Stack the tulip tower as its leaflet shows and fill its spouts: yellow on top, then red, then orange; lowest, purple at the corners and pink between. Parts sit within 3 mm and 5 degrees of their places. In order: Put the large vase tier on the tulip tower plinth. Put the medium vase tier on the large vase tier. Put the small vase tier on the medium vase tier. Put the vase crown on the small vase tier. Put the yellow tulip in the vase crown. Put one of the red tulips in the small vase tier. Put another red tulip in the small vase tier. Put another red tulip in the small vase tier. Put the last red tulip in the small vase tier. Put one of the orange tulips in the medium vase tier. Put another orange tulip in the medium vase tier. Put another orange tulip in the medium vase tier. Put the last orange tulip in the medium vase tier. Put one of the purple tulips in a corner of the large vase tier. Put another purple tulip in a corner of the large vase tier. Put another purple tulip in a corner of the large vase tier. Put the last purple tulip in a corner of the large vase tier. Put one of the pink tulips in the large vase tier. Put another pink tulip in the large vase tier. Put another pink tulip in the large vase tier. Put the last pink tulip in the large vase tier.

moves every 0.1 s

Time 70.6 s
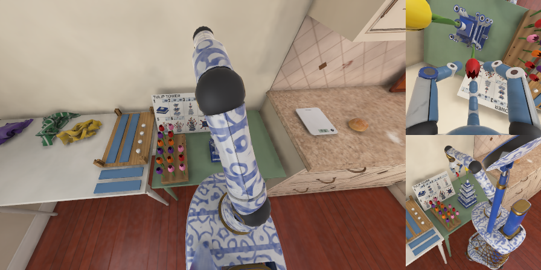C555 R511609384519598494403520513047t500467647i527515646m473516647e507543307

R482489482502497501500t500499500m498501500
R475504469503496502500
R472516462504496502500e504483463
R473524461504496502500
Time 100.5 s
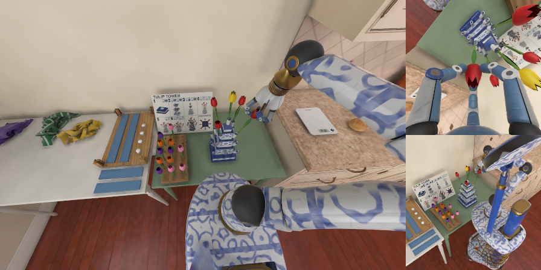C555 R552600348492597523460476589028t500478646i519511646m480511646e590550260

hold
hold
R498502501
R496505501501500501500
R497507502
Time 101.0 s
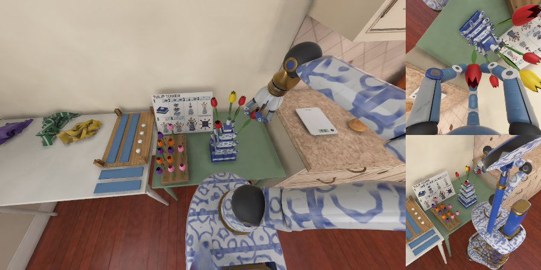C555 R552601349492597523460476589028t500478646i519511646m480511646e590550260

R499507503
R500508504i489495495m511497496
R500509503
R500512501500500501500
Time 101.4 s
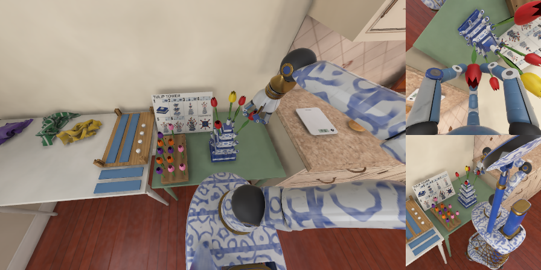C555 R551605350492597523461475588028t500478646i520511646m481511646e591550261

R499515499501500502500e508507498
R499518499502500503500
R500520499503500503500
R500517500
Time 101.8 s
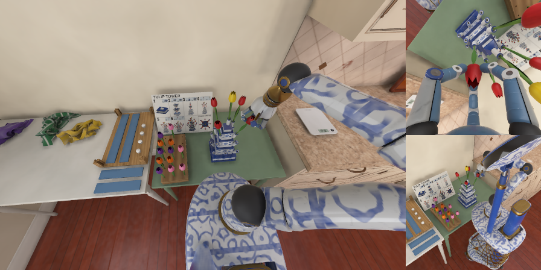C555 R551613350488596526462472588028t500478646i520511646m481511646e593553260

R499512501501500501500
R499506501
hold
hold
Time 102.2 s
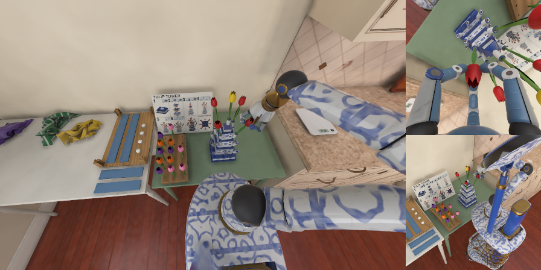C555 R551616350487596527462471588028t500478646i520511646m481511646e594554260

hold
R500503500
R499504500
R499504501
hold
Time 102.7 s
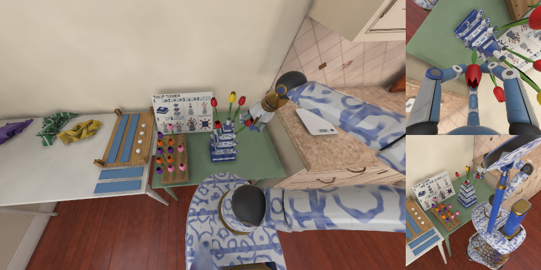C555 R551617350487595527462470588028t500479645i519511646m480512646e594554260

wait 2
R499503501t500503499i494498498m505498498
R499502501t500499500i499500500m501500500
Ri501500500m499500500
R500501500t500498500i501500500m499501500
